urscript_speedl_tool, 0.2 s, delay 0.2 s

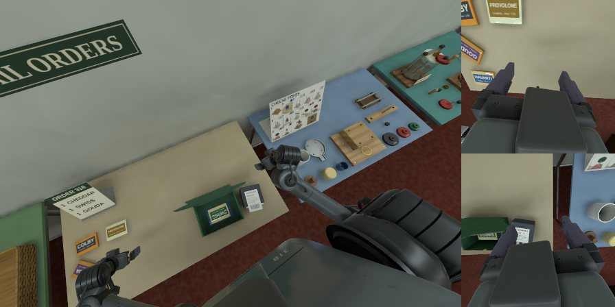R 168 694 230, -13 97 23, 85 -1 53, 94. L -475 813 -172, -16 98 10, 96 13 24, 94. Base. Head -32 69. Camera 993, 0 93 36, 100 0 0

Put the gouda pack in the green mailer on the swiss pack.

speedl(in_tool([0.000, 0.000, 0.000, 0.00, 0.00, 0.00]), a=5) # right
rq_move(0) # right
speedl(in_tool([0.026, -0.269, -0.050, 0.12, 0.03, -1.04]), a=5) # left
rq_move(1) # left
set_base([0.000, 0.000, 0.00])
set_head([0.00, 0.00])
